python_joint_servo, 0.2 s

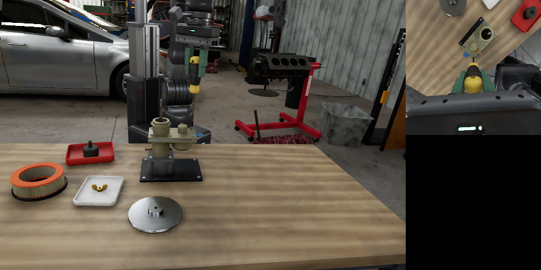R joints 30 9 81 0 89 55, 359 -246 301, 0 0 -100, -99 -10 0, 32. Torso joints 385. Base. Camera 863 -846 439, -56 73 -39, 77 63 7
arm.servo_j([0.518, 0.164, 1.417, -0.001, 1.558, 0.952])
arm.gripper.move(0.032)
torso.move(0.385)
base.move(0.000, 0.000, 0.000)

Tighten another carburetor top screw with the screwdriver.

arm.servo_j([0.520, 0.162, 1.416, 0.000, 1.560, 0.427])
arm.gripper.move(0.000)
